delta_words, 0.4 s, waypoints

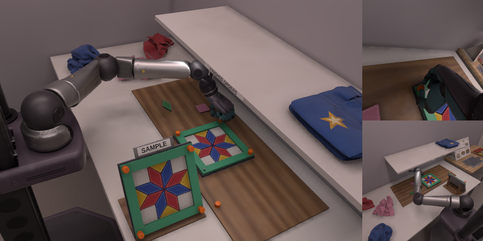R 214 813 995, 0 100 0, 92 0 -39, 5, tips 17 32 106, 18 60 108, 7 44 74, -10 40 66, -21 39 60. Base. Camera 851, 4 64 77, 100 -7 0

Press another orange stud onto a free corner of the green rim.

R right 0 close 5t503515492i504484490m500500497r500500497l500500497
